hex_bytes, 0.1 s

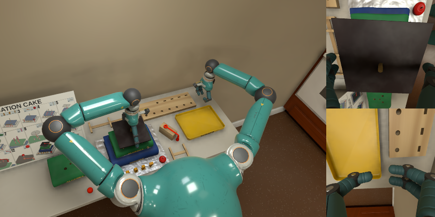R 337 1014 971, 1 100 0, -41 0 91, 28, tips 0 -23 129, 12 22 130, -12 22 131. L -48 957 665, -1 100 0, 37 0 -93, 126, tips 0 89 137, 12 -88 138, -12 -88 138. Base. Camera 1133, 8 76 65, 99 -11 0

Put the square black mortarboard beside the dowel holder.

800800800800800800C82800800800800800800800800800802802810800800800000800800800800800800800800800800800800
